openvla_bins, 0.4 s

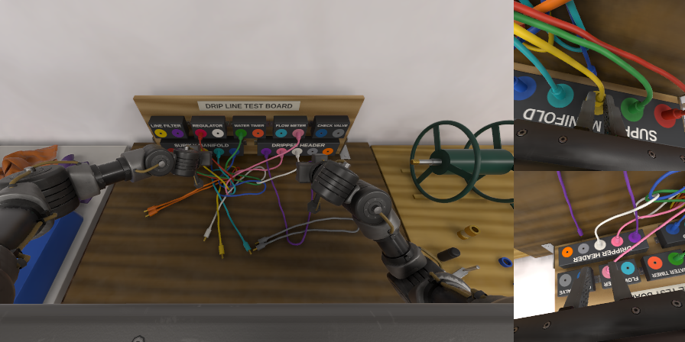R 158 -16 656, 0 -19 98, -100 1 0, 29. L -211 -59 851, 0 -16 99, -100 -1 0, 14. Base. Head 0 54. Camera 724, 0 -59 -81

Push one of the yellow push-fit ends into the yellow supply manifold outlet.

128 128 128 128 128 128 66 129 137 121 128 128 128 1 128 128 128 128 128
